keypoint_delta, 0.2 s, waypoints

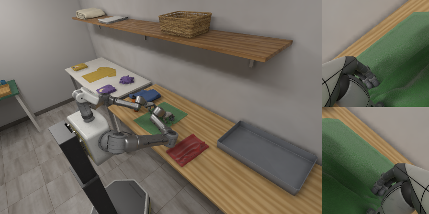R -36 1114 1300, 2 100 2, 69 -3 72, 35, tips 16 33 132, 24 81 135, 7 88 134, -11 93 131. L -191 1115 1467, 2 100 2, -77 3 -64, 37, tips 16 -33 132, 24 -83 135, 7 -88 134, -11 -93 132. Base. Camera 1131, -5 58 81, 100 9 0

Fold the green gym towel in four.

R500501499486501486513500515t496482502i500504500m500498501r500494500 L499502500484500488513499512t496517503i501497500m500501501r500506500 B500500500
